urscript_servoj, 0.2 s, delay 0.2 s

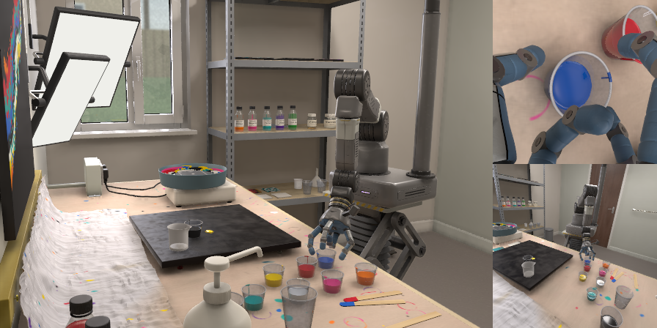R joints -27 54 128 0 -44 90, 395 190 36, 60 30 -74, 45 -89 0, 65, tips 0 -39 123, 50 0 123, 0 40 123, 17 0 79. Torso joints 236. Camera 1274 1050 487, -57 -80 -17, -81 58 0
servoj([-0.4690, 0.9481, 2.2305, -0.0002, -0.7692, 1.5733])
rq_move(123)
set_thumb([0.000, -0.039, 0.123])
set_index([0.050, 0.000, 0.123])
set_middle([0.000, 0.040, 0.123])
set_ring([0.017, 0.000, 0.079])
set_torso([0.236])

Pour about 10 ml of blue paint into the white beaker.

rq_move(151)
set_thumb([0.000, -0.028, 0.124])
set_middle([0.000, 0.035, 0.125])
set_ring([0.017, 0.000, 0.080])
